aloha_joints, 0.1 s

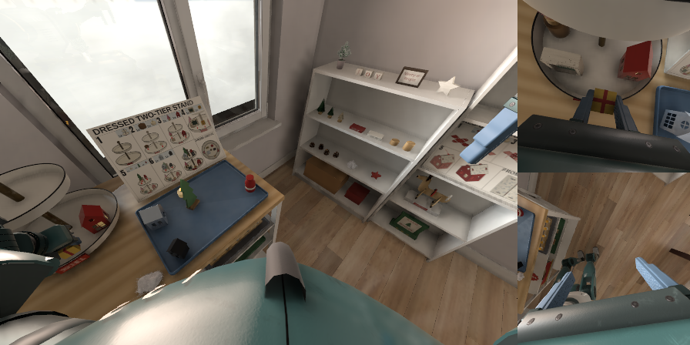R joints 130 73 -93 115 -63 116 -132, 328 -332 424, 0 0 -100, 0 -100 0, 110. L joints 56 115 -102 126 32 -41 95, 237 557 95, 33 37 -87, 75 -66 1, 35. Torso joints 469. Base. Head 6 46. Camera 109 8 578, 69 7 -72, 11 -99 0
[0.984, 2.006, -1.783, 2.191, 0.561, -0.715, 1.653, 0.32, 2.261, 1.269, -1.626, 2.006, -1.100, 2.016, -2.301, 1.00, 0.469, 0.000, 0.000, 0.000, 0.105, 0.800]

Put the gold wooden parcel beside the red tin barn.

[0.985, 2.005, -1.789, 2.191, 0.557, -0.720, 1.662, 0.23, 2.261, 1.269, -1.626, 2.007, -1.100, 2.016, -2.301, 1.00, 0.469, 0.000, 0.000, 0.000, 0.105, 0.797]
